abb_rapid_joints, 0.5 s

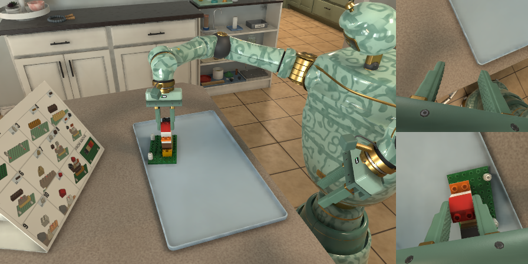R joints 115 47 -99 74 -105 103 -69, 594 -305 127, 9 18 -98, 90 -44 0, 31. L joints 77 59 -36 134 -125 111 -12, 426 195 187, 40 -41 -82, -71 -71 0, 50. Torso joints 284. Base. Camera 923 513 707, -40 -72 -57, -88 48 0
T_ROB_R: MoveAbsJ [115.2,46.7,-99.4,74.4,-105.3,102.9,-69.1], vmax, fine, tool0;
T_ROB_R: g_MoveTo 31.2;
T_ROB_L: MoveAbsJ [76.9,59.3,-36.1,133.9,-125.2,110.6,-11.7], vmax, fine, tool0;
T_ROB_L: g_MoveTo 50.1;
Set_torso [284.0];
Set_base [0.0,0.0,0.0];

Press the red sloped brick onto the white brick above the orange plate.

T_ROB_R: MoveAbsJ [115.5,46.8,-99.6,74.7,-105.4,103.4,-68.9], vmax, fine, tool0;
T_ROB_R: g_MoveTo 0.0;
T_ROB_L: MoveAbsJ [77.2,59.3,-36.1,133.8,-125.1,110.7,-11.7], vmax, fine, tool0;
Set_torso [283.2];
Set_base [0.0,0.1,0.0];
